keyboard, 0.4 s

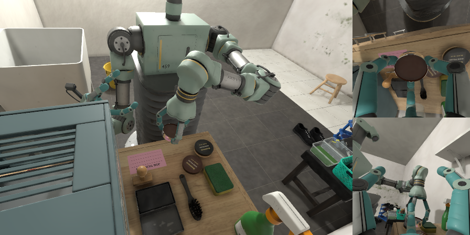R -141 329 459, 76 -64 12, 31 20 -93, 119, tips 0 -68 147, 58 34 147, -59 34 147. L 36 456 415, -16 99 -2, 78 14 61, 61, tips 0 39 146, 34 -21 146, -32 -20 146. Camera 562, 7 68 73, 99 -11 0

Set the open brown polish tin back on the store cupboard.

L> d7 f59 s4 i1 e2 l4 x15
